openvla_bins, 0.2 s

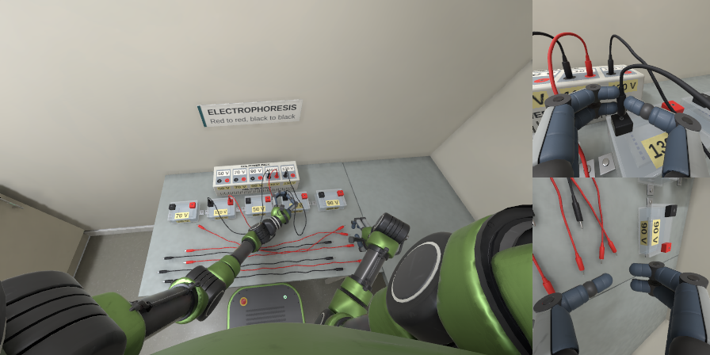R 370 221 828, -6 -2 100, -7 -100 -2, 21, tips 0 -20 129, 12 18 131, -12 18 131. L 94 73 953, 25 -81 53, 96 26 -6, 5, tips 0 12 128, 12 -11 131, -12 -11 131. Base. Camera 1756, 0 -55 -84

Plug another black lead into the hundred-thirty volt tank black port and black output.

128 128 128 128 128 128 42 128 128 128 128 128 128 128 128 128 128 128 129 128 128 128 0 128 125 127 128 131 126 128 130 126 128 128 128
